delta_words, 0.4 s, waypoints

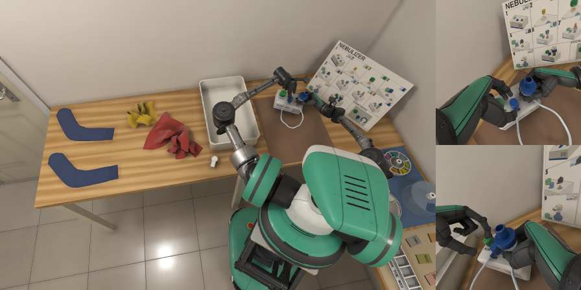R 447 1051 847, -91 38 19, 21 0 98, 0, tips 17 39 122, 17 57 123, 6 45 63, -10 42 55, -22 42 51. L 399 1001 847, 24 95 -18, -40 -7 -91, 32, tips 15 -24 124, 23 -70 125, 6 -70 125, -10 -40 66, -22 -39 60. Base. Camera 1997, 1 88 48, 100 -1 0

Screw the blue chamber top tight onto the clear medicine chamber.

R right 6 down 5 near 1 tipaway 0t503529485i506468482m500500500r500500500l501500501 L right 1 tipaway 0 close 1t500500500i500501500m500500500r500500501l500500500 B500500500
